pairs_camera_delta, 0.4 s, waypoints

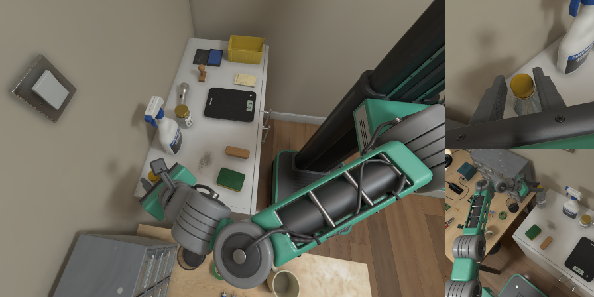R -185 71 505, -58 -16 80, 63 -70 32, 38. Camera 706, -2 -43 -90

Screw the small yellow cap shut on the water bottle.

position x=-1 y=-1 z=-1 rotation rx=-0.1 ry=-4.3 rz=-9.1
